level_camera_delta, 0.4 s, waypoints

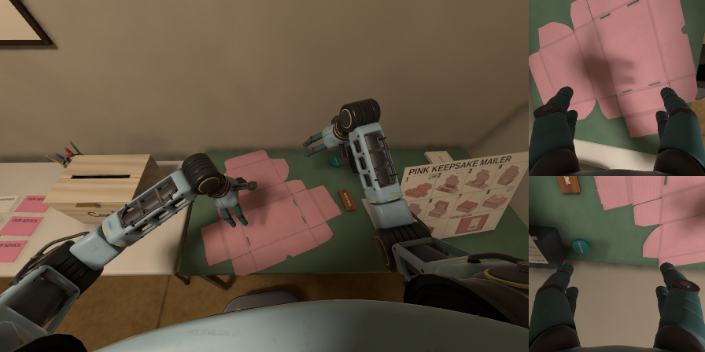R 211 502 470, -5 92 40, -99 0 -13, 112, tips 19 -66 131, 19 66 131, -19 66 131, -19 -66 131. L -81 551 285, 23 95 19, 6 18 -98, 112, tips 19 66 131, 19 -66 131, -19 -66 131, -19 66 131. Base. Head -8 55. Camera 703, 0 82 57, 100 0 0

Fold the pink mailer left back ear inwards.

R500500500 L480513511510608521500t500500500 B500500500 E500500
